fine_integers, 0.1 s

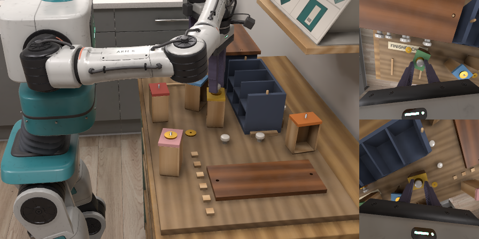R 484 -38 144, 3 0 -100, -57 -82 -1, 35. L 472 246 143, 0 0 -100, 29 -96 0, 35. Base. Camera 209 -1181 724, 13 85 -51, 99 -14 2
48401,-3816,14363,-29958,9298,-469,3486,47193,24580,14315,31060,4685,6,3491,0,0,0

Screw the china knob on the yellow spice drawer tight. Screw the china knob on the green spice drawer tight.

48400,-3764,14381,-30887,5847,-1971,3486,47201,24591,14215,29662,10114,-148,3490,-2,-4,-3
